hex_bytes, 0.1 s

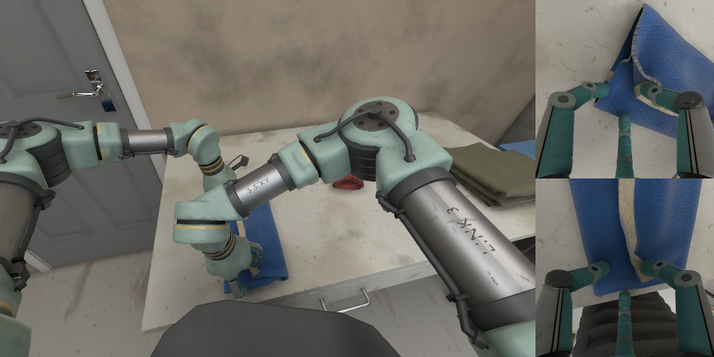R -59 514 243, 18 98 13, 92 -12 -38, 47, tips 0 -31 147, 27 16 146, -27 15 147. L -102 514 437, 23 97 -4, 92 -24 -31, 47, tips 0 31 147, 27 -16 146, -27 -16 147. Base. Head 6 42. Camera 1330, 0 67 74, 100 0 0

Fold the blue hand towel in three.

7D87D47F38247C3812AC68008008008008008008008008007E27CB7F28447F381EAB1800800800800800800800800800800800800800800
